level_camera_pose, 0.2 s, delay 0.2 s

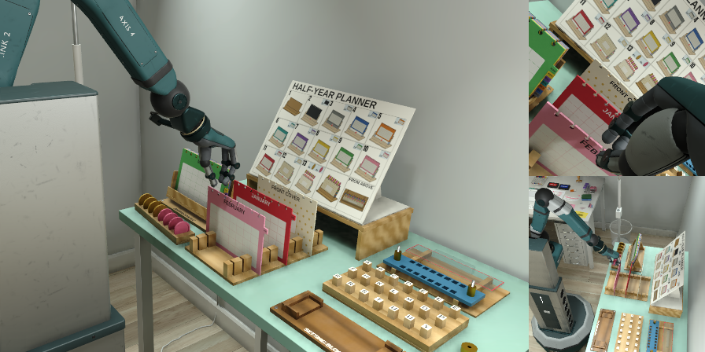R -82 407 1082, 5 100 5, 77 -7 63, 8, tips 15 35 124, 21 58 126, 4 58 126. Base. Camera 603, 2 34 94, 100 -5 0
R479602521505600505577493563008t500500500i500500500m500500500 B500500500

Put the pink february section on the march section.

R479602521506600504577493563008 B480500500
